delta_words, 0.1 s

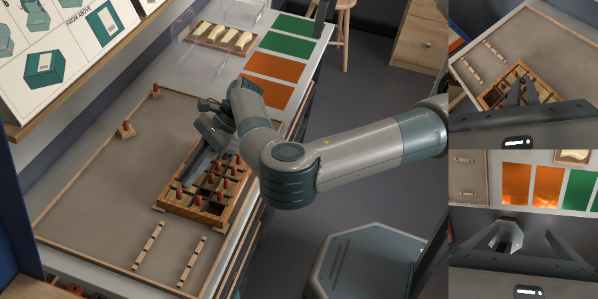R 358 692 1377, 0 100 0, 41 0 91, 128. L -24 885 876, -49 82 -30, -52 0 85, 13. Base. Camera 953, 5 66 75, 100 -8 0

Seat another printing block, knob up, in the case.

R right 0 tipaway 0 L down 7 close 13 B500500500
